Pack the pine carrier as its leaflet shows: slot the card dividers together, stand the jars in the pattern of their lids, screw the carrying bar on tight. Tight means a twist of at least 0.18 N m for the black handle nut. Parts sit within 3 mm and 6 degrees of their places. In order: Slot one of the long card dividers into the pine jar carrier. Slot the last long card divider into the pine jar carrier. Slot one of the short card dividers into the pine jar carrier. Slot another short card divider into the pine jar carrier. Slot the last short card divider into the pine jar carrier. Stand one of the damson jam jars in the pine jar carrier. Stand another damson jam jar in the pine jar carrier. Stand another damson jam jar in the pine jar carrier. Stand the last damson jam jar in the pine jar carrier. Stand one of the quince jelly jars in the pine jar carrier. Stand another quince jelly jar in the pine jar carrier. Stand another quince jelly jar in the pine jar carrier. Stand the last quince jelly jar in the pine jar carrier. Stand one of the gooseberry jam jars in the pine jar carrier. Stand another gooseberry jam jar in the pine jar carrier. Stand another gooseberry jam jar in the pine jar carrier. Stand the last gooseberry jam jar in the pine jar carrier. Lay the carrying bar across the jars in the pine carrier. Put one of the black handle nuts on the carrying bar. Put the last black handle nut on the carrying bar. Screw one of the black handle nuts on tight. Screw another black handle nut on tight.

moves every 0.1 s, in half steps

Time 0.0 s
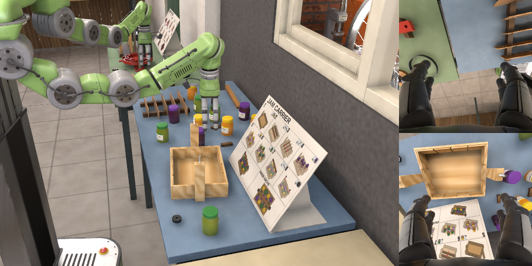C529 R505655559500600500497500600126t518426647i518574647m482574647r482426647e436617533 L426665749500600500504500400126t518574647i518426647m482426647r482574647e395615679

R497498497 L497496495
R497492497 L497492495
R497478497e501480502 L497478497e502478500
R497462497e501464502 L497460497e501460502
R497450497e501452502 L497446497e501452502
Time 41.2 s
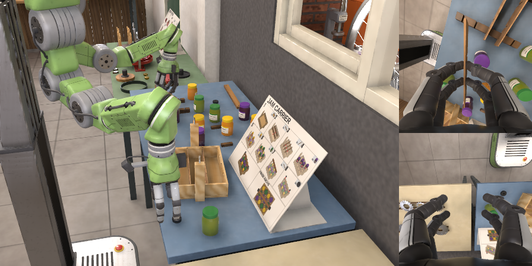C529 R477651434500600500476500597066t518459647i518541647m482541647r482459647e426611487 L460670652486599493578515561000t519505646i518493646m482493646r482505646e402621620

L549470408501472498500
L543470406499472497500
L537468405499472497500
L534466403501472498500
L530468401501474498500
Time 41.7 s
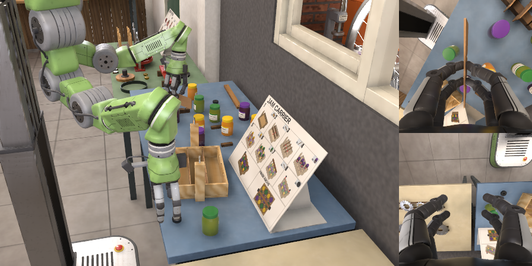C529 R477651434500600500476500597066t518459647i518541647m482541647r482459647e426611487 L472661626489599492560513579000t519505646i518493646m482493646r482505646e405619614

L526468399499474497500
L524468400499472497500
L524468400499472497500
L523474398498472499500
L525478399501472498500
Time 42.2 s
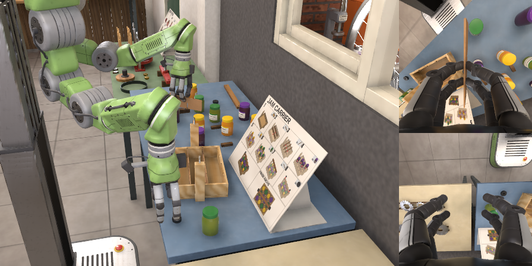C529 R477651434500600500476500597066t518459647i518541647m482541647r482459647e426611487 L479654598493599491538511592000t519505646i518493646m482493646r482505646e410615607

L525490403501472498500
L527504407499470497500
L528528416500468496500
L529548425500468496500
L529568436500466496500
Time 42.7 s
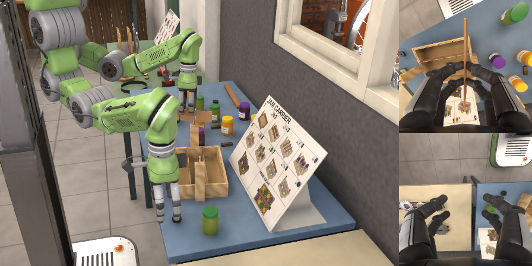C529 R477651434500600500476500597066t518459647i518541647m482541647r482459647e426611487 L487658573497600492511509599000t519505646i518493646m482493646r482505646e418622597

L528582447500468496500
L524592460500476496500i500536474m500536475
L519592474500486496500
L511578486
L504558495
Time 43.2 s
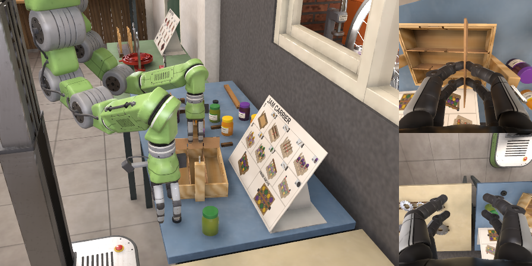C529 R477651434500600500476500597066t518459647i518541647m482541647r482459647e426611487 L493681563500600493493507599000t519505646i518493646m482493646r482505646e421633593

L500530500
hold
hold
hold
hold
L498500504
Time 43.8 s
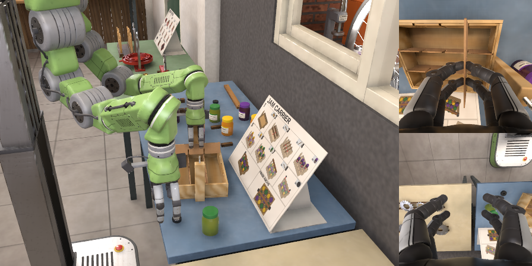C529 R477651434500600500476500597066t518459647i518541647m482541647r482459647e426611487 L493685562501600492493508599000t519505646i518493646m482493646r482505646e420634593

hold
hold
hold
L496502503
L496506503
L497508501
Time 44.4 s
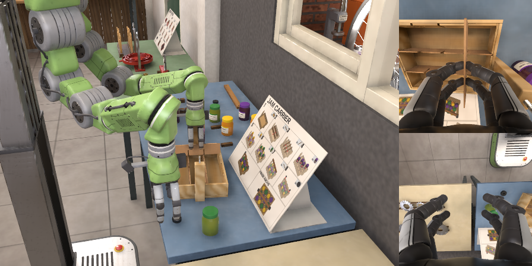C529 R477651434500600500476500597066t518459647i518541647m482541647r482459647e426611487 L493686563501600492493508599000t519505646i518493646m482493646r482505646e420634593

L497508501
L497506501
hold
L499500502
L499500502
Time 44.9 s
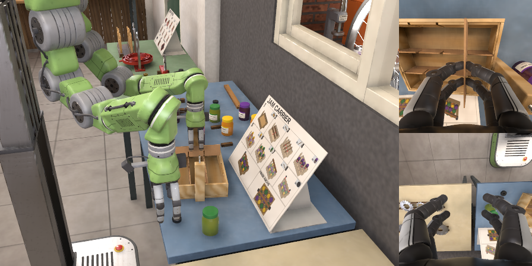C529 R477651434500600500476500597066t518459647i518541647m482541647r482459647e426611487 L493688563501600492493508599000t519505646i518493646m482493646r482505646e420634593

L497504501
L497508501
hold
hold
hold
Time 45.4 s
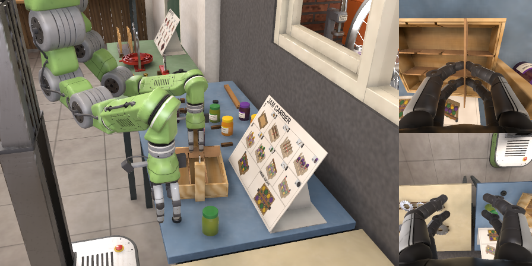C529 R477651434500600500476500597066t518459647i518541647m482541647r482459647e426611487 L493689563501600492493508599000t519505646i518493646m482493646r482505646e420634593

L499514502e500514500
L497528501
L496536503
L499534502
L497532501
